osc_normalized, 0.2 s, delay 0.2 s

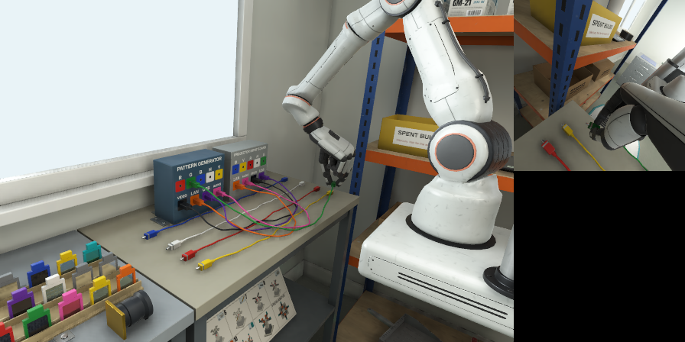R 429 -233 76, 5 -15 -99, -97 -26 -1, 0, tips 22 51 177, 23 81 178, 9 64 89, -15 61 79, -31 60 72. Base. Camera 6 783 427, 56 -77 -30, -79 -60 6

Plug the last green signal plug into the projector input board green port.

[0.076, 0.054, 0.102, -0.011, 0.002, 0.220, 1.00, 0.002, 0.021, -0.004, 0.002, -0.019, -0.010, 0.000, 0.000, 0.000, 0.000, 0.000, 0.000, 0.000, 0.000, 0.000, 0.000, 0.000, 0.000]
